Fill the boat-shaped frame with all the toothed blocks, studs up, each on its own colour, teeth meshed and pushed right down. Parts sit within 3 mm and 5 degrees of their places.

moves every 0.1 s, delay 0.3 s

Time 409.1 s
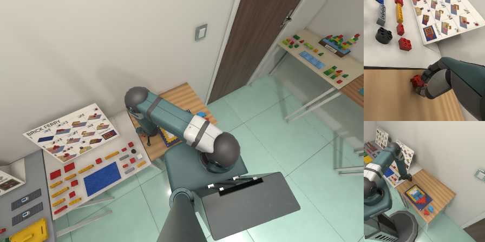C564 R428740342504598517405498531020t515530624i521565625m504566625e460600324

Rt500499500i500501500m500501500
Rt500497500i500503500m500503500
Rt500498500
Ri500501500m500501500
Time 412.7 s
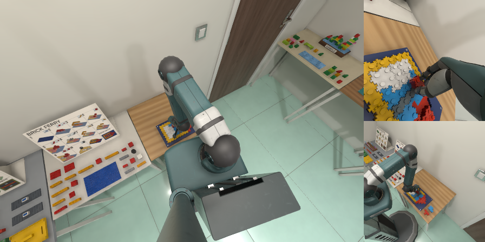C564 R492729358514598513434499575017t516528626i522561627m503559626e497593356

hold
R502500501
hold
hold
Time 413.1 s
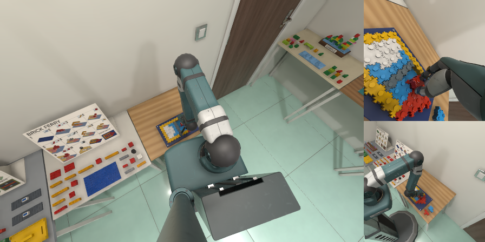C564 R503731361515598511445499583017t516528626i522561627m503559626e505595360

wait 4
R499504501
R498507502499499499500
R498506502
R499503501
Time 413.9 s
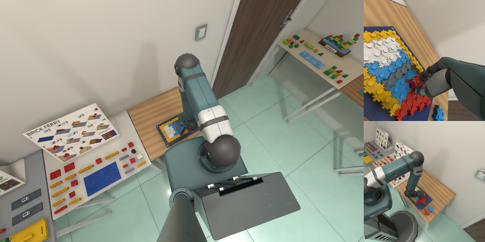C564 R503731361516598511445499583017t516528626i522561627m503559626e505595360

R500502500
hold
hold
R499501500
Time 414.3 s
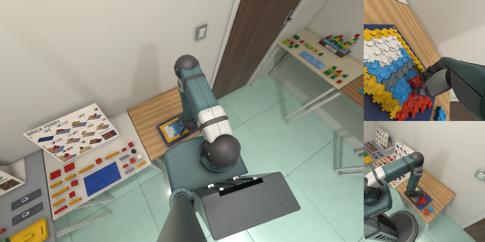C564 R503733361516598510444501583017t516528626i522561627m503559626e504596360

hold
R501501499
hold
R501502500
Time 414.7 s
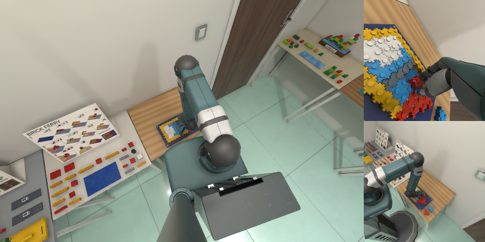C564 R503733361516598510444501583017t515528626i522561627m503559626e504597360

R500503500
R500504500
R500505500
R500504500
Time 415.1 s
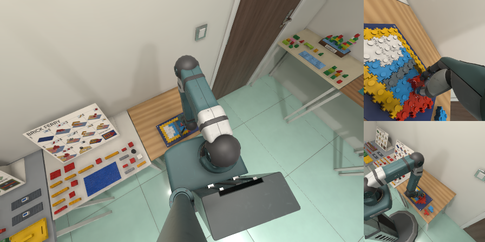C564 R503734361516598510444501583016t516528626i522561627m503559626e504597360

Rt500504498m501499499
Rt500506497m502499498
hold
R500503500t501510496m502496497
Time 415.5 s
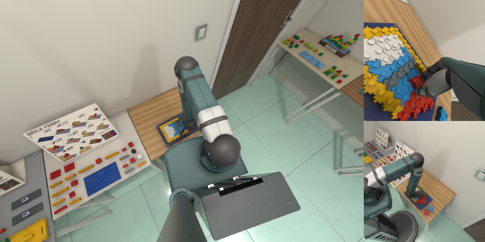C564 R503735362516598510444501583016t515528626i522561627m503559626e504598360

Rt501508497i500497499m501496498
Rt500503500i500499500m500498500
Rt500498501i500501500m499501500
Rt500496501i500503500m499503500
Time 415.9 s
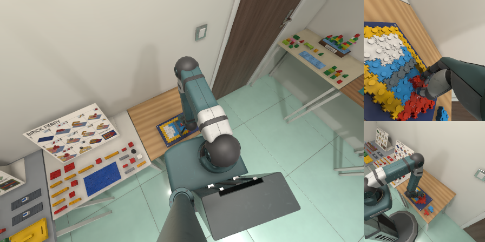C564 R503735362516598510444501583017t515529624i523561627m505561625e504599360

Rt500494501i500505500m499505500
Rt500488500i500514498m500510499
Rt500487500i499509498
Rt500486501i499504499m500505500
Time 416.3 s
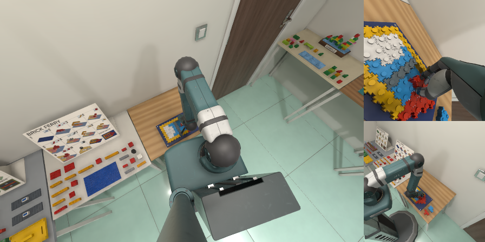C564 R503735362516598510444501583019t515529624i523564627m505563626e504599360

R501500498500500500500t500486501
Rt500485501i499498500m500499500
R501499498t500485501
R501489499t499486501m500499500
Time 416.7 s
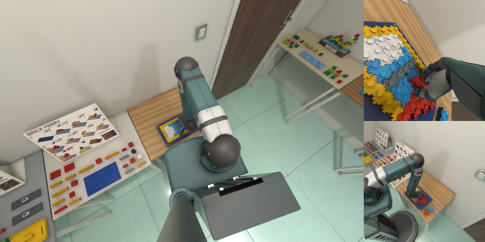C564 R503735362516598511444500583032t515525623i522573626m505572625e504598360

R501478500499502501500t500503500
R504480496493509503500t500510500
R507489493486516505500t500512500
R508497492482521506500
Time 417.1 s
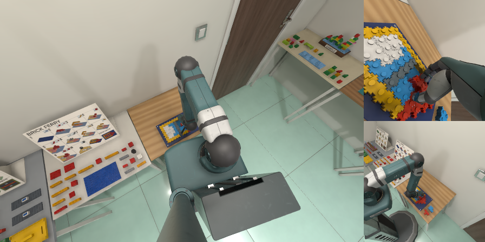C564 R503732361516598510444501583045t515511624i521571626m505571625e505594359

R508501492483521505500
R505503494489513503500
R502505498496505501500
R500508500
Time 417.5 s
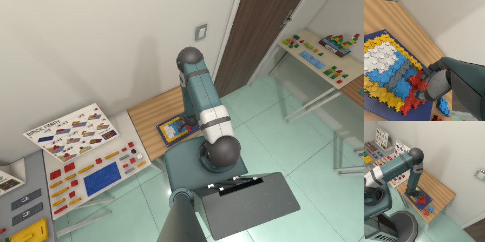C564 R505728358509599487465515592034t515522624i521571626m504571625e509585359

R500510500
R500511500
R500511500
R500513499m500503501
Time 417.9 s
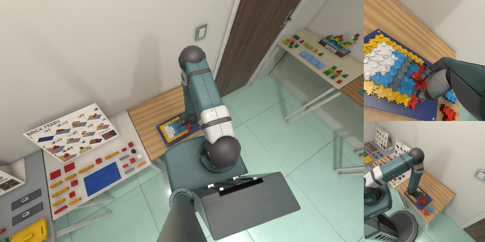C564 R506731356506598481472520594033t515523624i521571626m504571625e509588360

R501514499m499504502
Rm499505502
Ri500504501m499508503
R501506499m499509504
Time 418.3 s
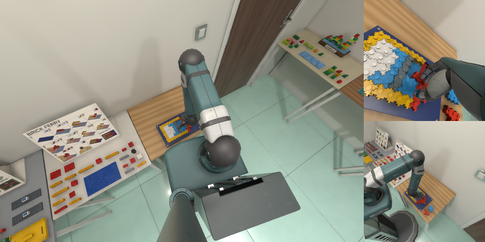C564 R506734357505598481472519594030t515523624i521569625m504567624e509592361

Ri500505501m499510504
R501505499t500494500i500511501m499517504
R501498499t500489500i500519500m500525503
R502490501i500521500m500528503
R507489507501498498500i500516499m500525501
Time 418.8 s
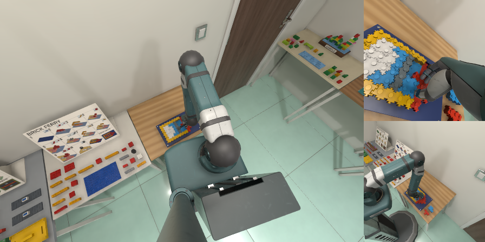C564 R506735357505598482472519594029t515523624i521568625m504566623e509592361

R514491512504496497500i501500500m500502499
R526492521508495494500i500494500m500491499
R535493527511493491500i500492501m500488500
R539496530512491489500
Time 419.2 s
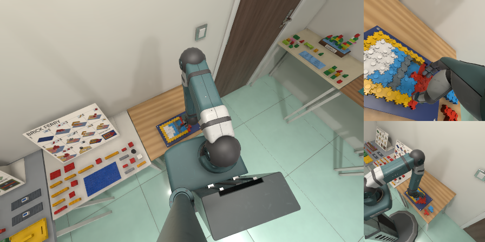C564 R508731358508598483471519594064t515513624i521590625m504594626e512588360

R539500530511491488500
R539505530511491487500i500499500
R539509530511491486500
R532509524508493488500
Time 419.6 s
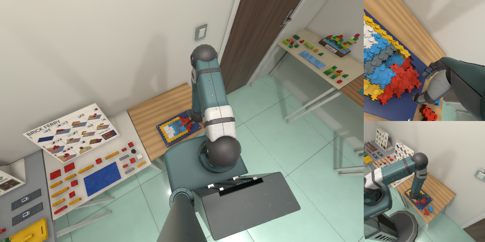C564 R522729370521598499462509592055t515512624i521582626m504582626e525588363

R522507516506495491500
R511504507
R504502502
hold
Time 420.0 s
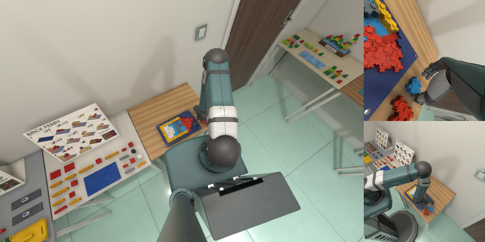C564 R537732381537592515453505588054t515512624i521581626m504582626e535594364

hold
hold
hold
hold
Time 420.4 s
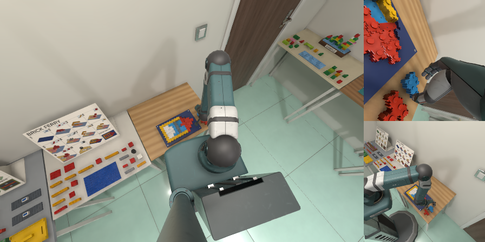C564 R539733383539590517452504588054t515512624i521581626m504582626e536595365

R500508500
R499515500
R499518500
R499516500
R499510500
hold
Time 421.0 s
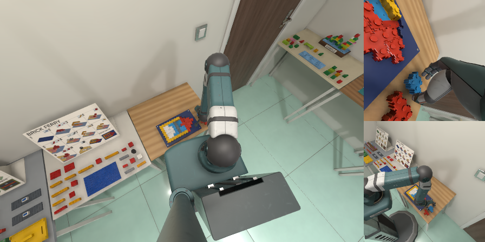C564 R539738383539590517452504588054t515512624i521581626m504582626e536600365

R500500500
hold
Rt500505500i500495500m500494500
hold
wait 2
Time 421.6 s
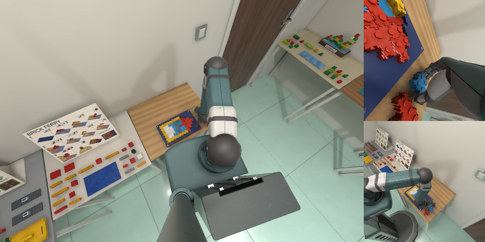C564 R539740383539590517452504588054t515512624i521581626m504582626e536603365

R500500500500502501500t500504499i500497499m500498499
R501499501499509507500t500501500i500498500m500499500
R502498502497517513500t500503500i500497500m500498500
R503498502497525519500
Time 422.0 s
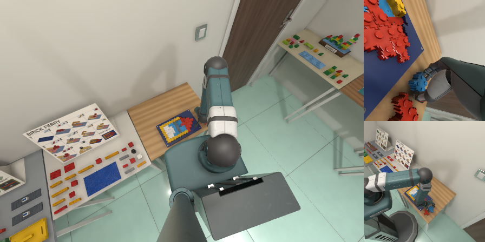C564 R539740383539591517452504588044t515517624i521576626m504576626e536603365

R504498502499530523500i500497500m500498500
R505498501500534525500m500498500
R505499500501535525500
R505500499503536526500t500501500
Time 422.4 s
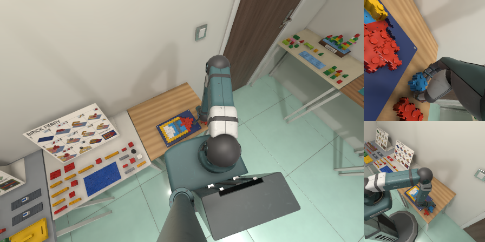C564 R539740383522597506478499598041t515518624i521575626m504574626e539600365

R505501499505536526500i500499500
R505502498508534525500
R504502497511532524500
R503503495515529524500
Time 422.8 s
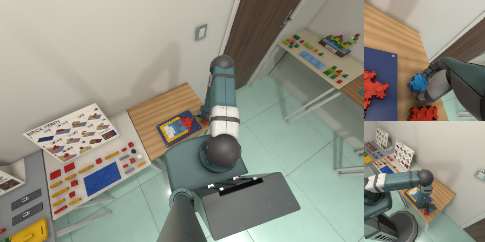C564 R539740383487599506530498595041t515518624i521574626m504573626e543602365

R503503495519526523500
R502503495520520519500
R502502496519514515500
R501502497512508508500
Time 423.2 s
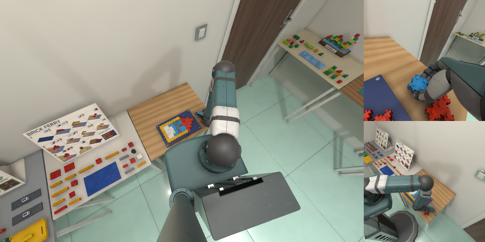C564 R540740383462585535569501573041t515517624i521574626m504573626e546614365

R501501499505503503500
hold
R500500500
Rt500501500m500501500
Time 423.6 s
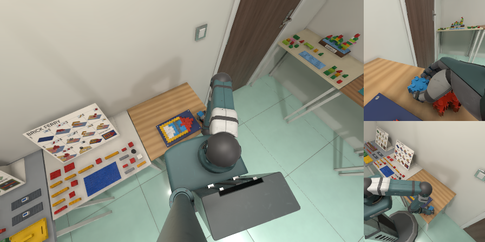C564 R540740382456568559580500559042t515517625i522575626m504573626e546624363

Ri500499500m500501500
Rt500499500i500501500
Rt500497500i500504500m500503500
Rt500495500i500506500m500505500
Rt500494500i500507500m500509500
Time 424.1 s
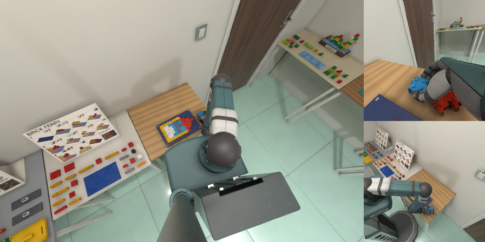C564 R540740382456567559581500559043t515516625i522575626m504574625e546624363

Rt500497500m500506500
Ri499502500
R500499500
R500493500
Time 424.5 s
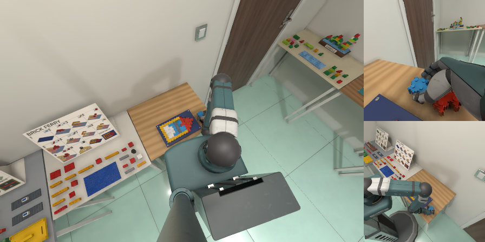C564 R540740382456567559581500559054t515511625i522582626m504580626e546624363

R500486500
R500482500
R500483500
R500489501
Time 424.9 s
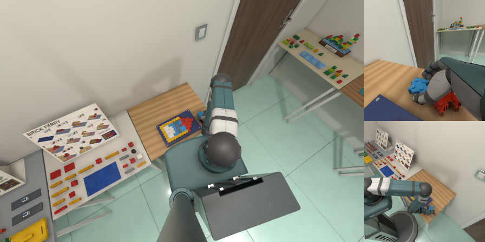C564 R540738382456568559581500559056t515511625i521583626m504582625e546621363

hold
R499500500
hold
hold
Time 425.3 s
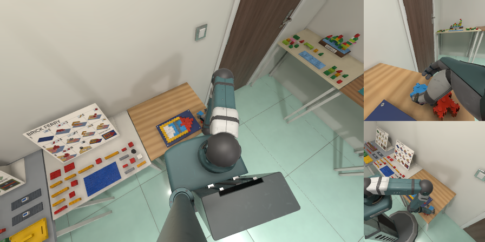C564 R540732382456568559581500559056t515511625i521583626m504582625e547617364

hold
R500499502492494493500t500503500m500499500
R499498505483487485500t501509499i500497499m500497499
R498496508477477477500t500503500i500500499m500499500
R497496508474469472500t500499500i500499500
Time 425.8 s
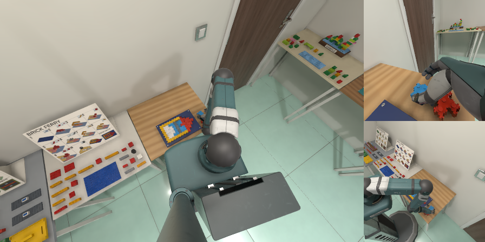C564 R540733382457571555579499562056t515511625i521583626m504582625e546615364

R497497508478465472500t500496500
R497498507483463473500m500501500
R496499505488461474500
R495500503492460474500
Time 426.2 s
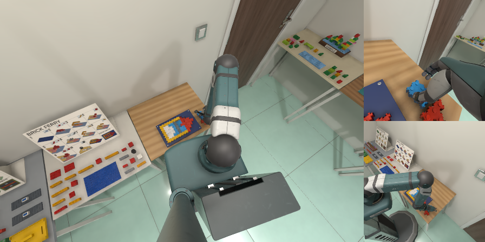C564 R540732384475596513548500588052t515514624i521582626m504581625e544596364

R495501502497460474500
R496501502501460474500
R496502499505461473500
R496502498508463473500
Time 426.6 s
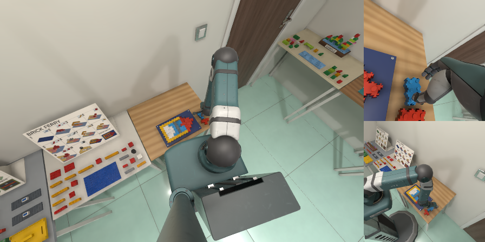C564 R540732385512599497493504600053t515513624i521581626m504582625e540591363

R497502497510470477500
R498502498509478482500
R499502498506488490500
hold
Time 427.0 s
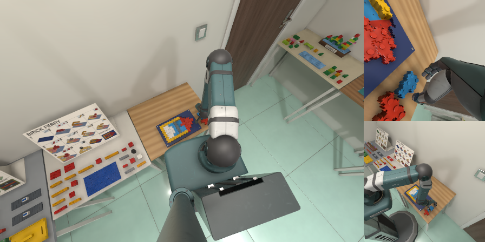C564 R540733385544587521446507584053t515513624i521581626m504582625e536595365

hold
hold
hold
hold
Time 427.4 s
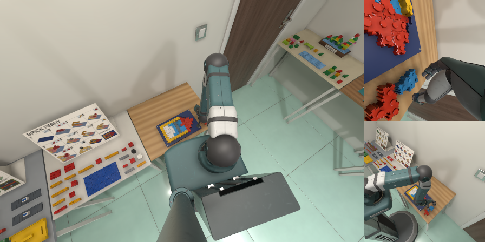C564 R540733385549582530438508578053t515513624i521581626m504582625e535598365

hold
R501499501496507507500
R501498502492516514500
R502497502490525520500
R503497502490532524500
R504498502493536526500
R504499500496538525500
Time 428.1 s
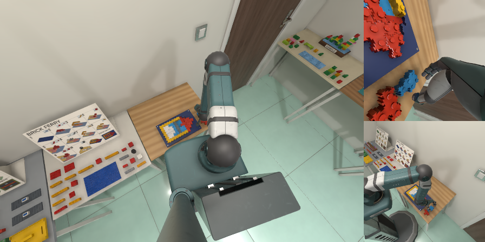C564 R539733385541590517450507586053t515513624i521581626m504582625e536594364

R504499499500537524500
R503499497503536523500
R503500495506536523500
R504500495510536524500
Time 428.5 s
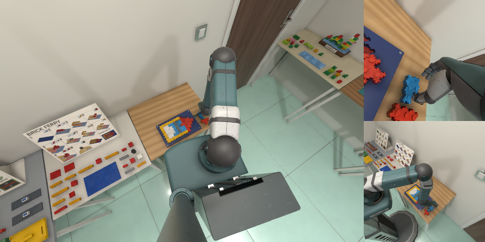C564 R540733385508600496498505600053t515513624i521581626m504582625e541591363

R503501494515536525500
R503502492518533525500
R502502493518526521500
R502502494515518516500
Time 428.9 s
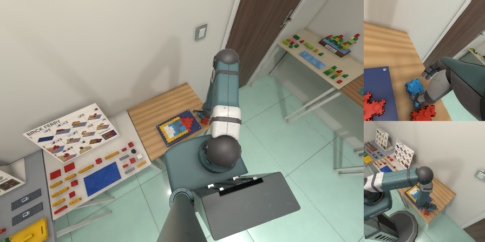C564 R540732384475596512548502588053t515513624i521581626m504582625e544596364

R501502496509510509500
R500501499504504504500
R500500500
hold
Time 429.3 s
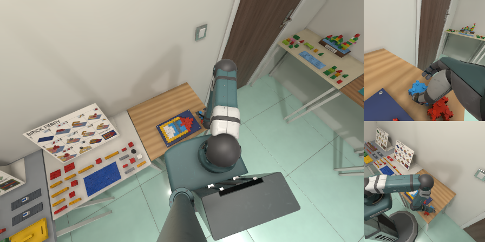C564 R540732382459580544574501567053t515513624i521581626m504582625e546608365

hold
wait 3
R500508501
R500516501
R500518500
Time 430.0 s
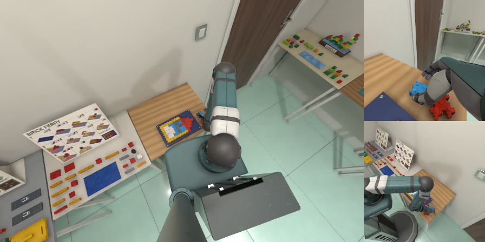C564 R540732382458578546575501566053t515513624i521581626m504582625e546609365

R501515499499500499500
R501509499
hold
R500501500500500500500
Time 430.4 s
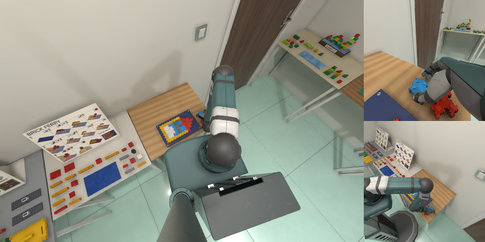C564 R540738382458579546575501566053t515513624i521581626m504582625e546615364

hold
Rt500505500i500495499m500495500
hold
Rm500495500
Rt500503500m500499500
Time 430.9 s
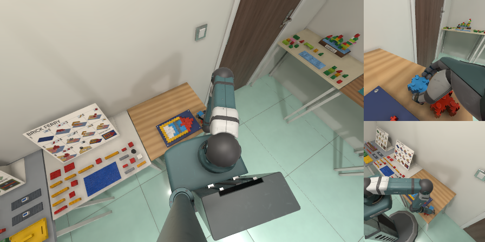C564 R540740382459579545575501566053t515513624i521581626m504581625e546616364

R500500500501501501500t500504500i500498500
R500501499508505505500
R500501497514508509500i500497500m500499500
R500501497511506507500i500496500
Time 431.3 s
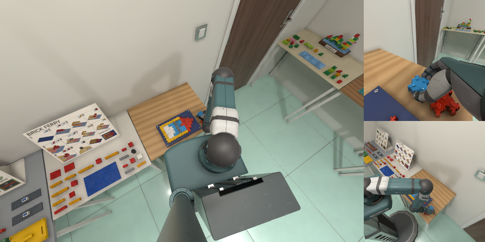C564 R540740382459579545575501566045t515517624i521577625m504577625e546616364

R501500499505503503500
R501500501501501501500t500503500
R500500500
Rt500503500i500498500
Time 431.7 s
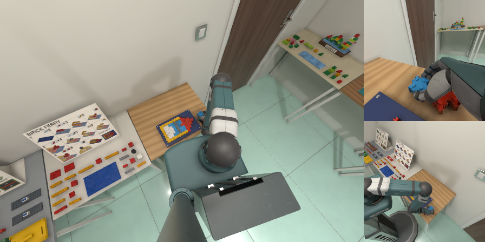C564 R540740382456568559580500560043t515518624i521576625m504577625e546624363

Rt500501500i500499500
Rt500499500i500501500m500501500
Rt500497500i500503500m500504500
Rt500496500i500504500m500505500
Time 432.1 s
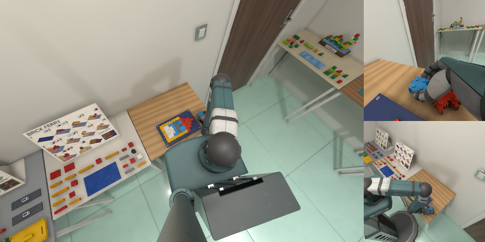C564 R540740382456567559580500559043t515518625i521576625m504576625e546624363

Rt500496500m500503500
hold
hold
R500499500
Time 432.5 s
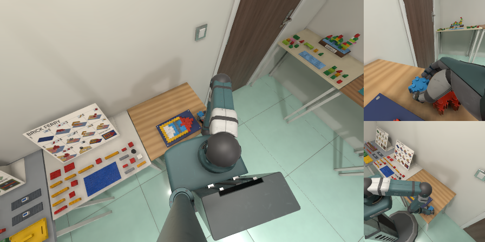C564 R540740382456568559580500560051t515514625i521580625m504581625e546624363

R500493500
R500486500
R500482500
R500483500
R500490500
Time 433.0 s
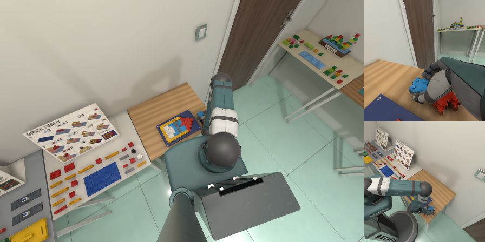C564 R540737382456568559580500560052t515513625i521580625m504581625e546622364

hold
hold
R499499503492494493500i500501500m500501500
R499497506483486485500
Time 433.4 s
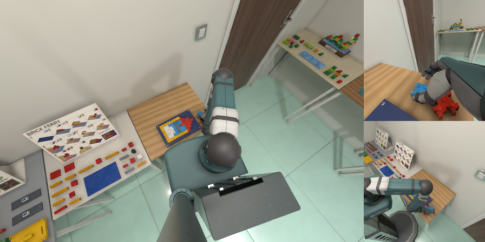C564 R540732382456568559580500559052t515513625i521580625m504581625e546617364

R498496508477477477500
R497497508475469473500
R497497508478465472500
R497498506483463473500
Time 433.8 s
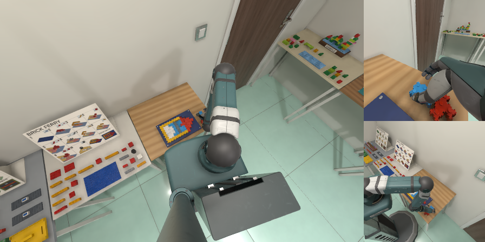C564 R540733383463585536568499573053t515513625i521581625m504581625e546605365

R496499505488461474500
R495500504492459474500
R495500502497460474500
R496501501501461474500
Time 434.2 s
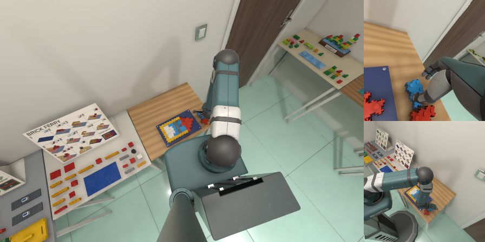C564 R540732384492600499521502598053t515513625i521581625m504582625e542592363

R496502499505461473500
R496503498508463473500
R497502498510470477500
R498502498509478482500
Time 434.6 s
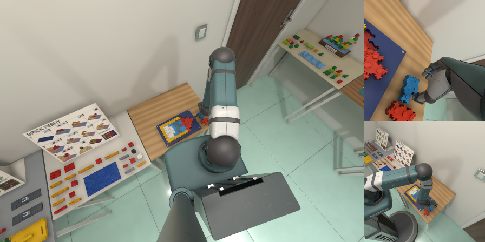C564 R540733385530595506465505594053t515513625i521581625m504582625e537592364

R499501498506488490500
hold
hold
hold
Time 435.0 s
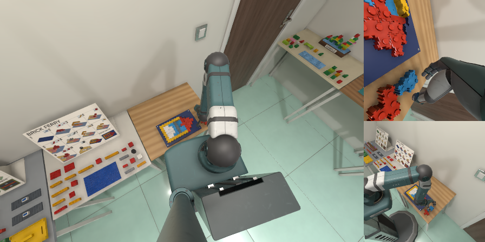C564 R539733385549582530438508578053t515513625i521581625m504582625e535598365

hold
R500500500500500500500
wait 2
R501499501496507507500
R502499502492516514500
R503498502490526521500
R503497502490534526500
